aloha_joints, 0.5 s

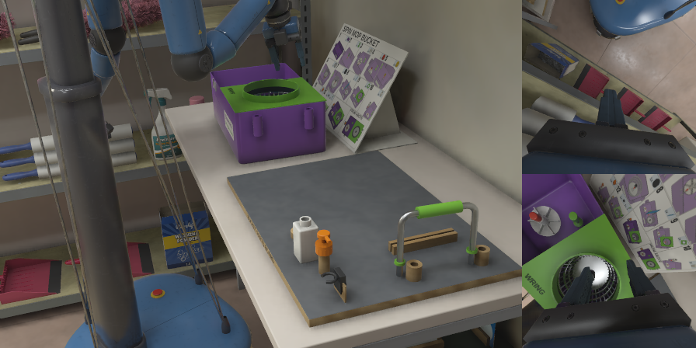R joints -12 -2 121 -1 -103 146, 457 -138 1030, 28 4 -96, 69 -70 17, 62. L joints 92 -8 60 0 -52 0, 74 432 670, 0 0 -100, -100 -3 0, 0. Torso joints 820. Base. Camera -602 -1446 1487, 53 74 -43, 80 -60 -6
[1.602, -0.134, 1.039, -0.001, -0.903, -0.001, 0.00, -0.208, -0.031, 2.117, -0.016, -1.800, 2.550, 0.66, 0.820, 0.000, 0.000, 0.000]

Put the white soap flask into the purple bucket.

[1.602, -0.132, 1.037, -0.001, -0.903, 0.000, 0.00, -0.160, -0.060, 2.147, -0.003, -1.801, 2.507, 0.66, 0.820, 0.000, 0.000, 0.000]
